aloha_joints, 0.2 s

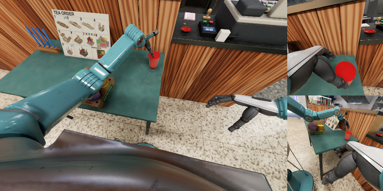R joints 6 41 22 129 93 -98 3, 323 -254 172, -33 41 -85, 77 64 0, 91, tips 15 -7 124, 21 100 125, 4 100 125. L joints 62 9 -38 71 17 -67 72, 709 81 150, 24 -47 -85, -89 -46 0, 91, tips 15 6 124, 21 -100 125, 4 -100 125. Torso joints 274. Base. Camera 147 13 533, 50 10 -86, 20 -98 0
[1.087, 0.162, -0.664, 1.234, 0.299, -1.172, 1.264, 0.94, 0.015, 0.006, 0.124, 0.021, -0.100, 0.125, 0.004, -0.100, 0.125, 0.098, 0.711, 0.377, 2.254, 1.629, -1.706, 0.046, 0.95, 0.015, -0.007, 0.124, 0.021, 0.100, 0.125, 0.004, 0.100, 0.125, 0.274, 0.000, 0.000, 0.000]

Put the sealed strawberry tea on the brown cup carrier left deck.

[1.086, 0.126, -0.675, 1.155, 0.276, -1.111, 1.268, 1.00, 0.015, 0.011, 0.123, 0.021, -0.105, 0.125, 0.004, -0.107, 0.125, 0.098, 0.711, 0.377, 2.254, 1.629, -1.706, 0.047, 0.96, 0.015, -0.006, 0.124, 0.021, 0.100, 0.125, 0.004, 0.100, 0.125, 0.274, 0.000, 0.000, 0.000]
